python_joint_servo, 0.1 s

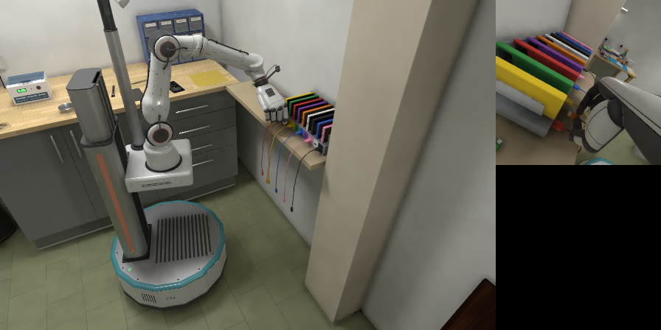R joints -17 8 108 -65 74 94, 617 26 930, 17 2 -99, 29 -96 3, 1, tips 25 51 155, 26 81 157, 9 64 89, -14 61 79, -31 59 72. Torso joints 392. Base. Camera 241 -1273 1728, 13 78 -61, 98 -18 -1
arm.servo_j([-0.301, 0.145, 1.884, -1.139, 1.287, 1.636])
arm.gripper.move(0.001)
arm.move_thumb(0.025, 0.051, 0.155)
arm.move_index(0.026, 0.081, 0.157)
arm.move_middle(0.009, 0.064, 0.089)
arm.move_ring(-0.014, 0.061, 0.079)
arm.move_little(-0.031, 0.059, 0.072)
torso.move(0.392)
base.move(0.000, 0.000, 0.000)

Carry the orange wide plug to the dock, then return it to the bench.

arm.servo_j([-0.303, 0.173, 1.855, -1.141, 1.296, 1.639])
arm.gripper.move(0.000)
arm.move_thumb(0.026, 0.063, 0.149)
arm.move_index(0.028, 0.070, 0.151)
arm.move_little(-0.030, 0.059, 0.073)
